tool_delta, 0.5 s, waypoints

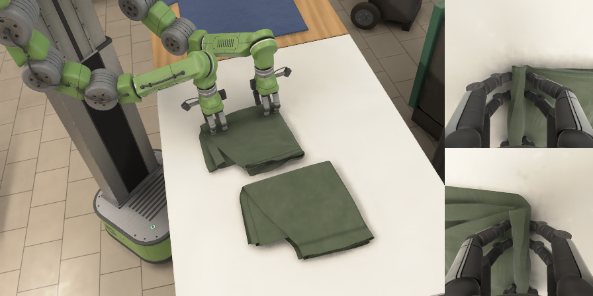R -154 1043 1005, 4 100 -5, -34 6 94, 20, tips 19 -19 146, 18 17 146, -18 17 146, -18 -18 146. L 17 1044 1067, 0 100 -6, 34 -6 -94, 20, tips 18 19 146, 18 -17 146, -18 -18 145, -18 18 145. Base. Camera 1064, -10 75 65, 99 13 0

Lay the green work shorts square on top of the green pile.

R500496503500500500480t500530485i500461478m500461477r500540478 L499505501501500500480t500470486i500539478m500539479r500460478 B499500500
